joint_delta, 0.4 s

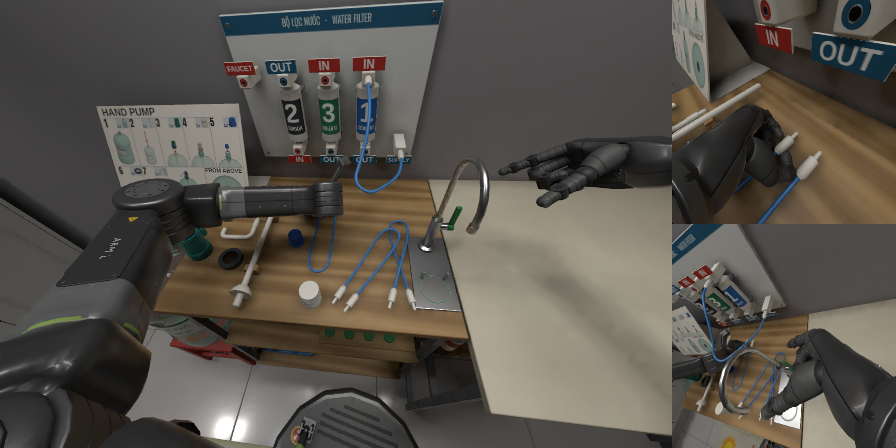R joints -39 121 52 101 -33 41 -146, 525 -158 245, -28 81 -52, 95 15 -28, 72, tips 15 -12 123, 15 106 124, 6 44 74, -10 40 66, -21 39 60. L joints 89 39 -95 98 35 -91 149, 629 241 -3, 47 -12 -87, -25 -97 0, 12, tips 17 -27 106, 17 -66 108, 6 -43 74, -10 -40 66, -22 -39 60. Torso joints 183. Base. Head 18 39. Camera 175 26 483, 61 24 -75, 30 -95 -6

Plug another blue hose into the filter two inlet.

R500500500500500500500499t500500500i500500500m500500500r500500500l500500500 L482430534426534384593492t501495500i501508500m500500500r500500500l500500501
